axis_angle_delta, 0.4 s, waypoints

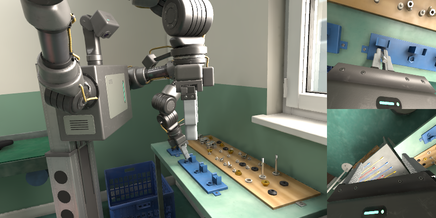R 461 -451 335, 0 0 -100, 0 100 0, 110. L 400 96 39, 34 17 -92, 45 -89 0, 7. Base. Camera 481 -899 455, -17 97 -19, 98 16 -7

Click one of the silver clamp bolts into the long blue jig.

right position: 0.0 0.0 0.0
left position: -0.1 0.1 -0.3; rotation: -0.30 0.95 -0.03 0.5; gripper: 0.0
base: 0.0 0.0 0.0
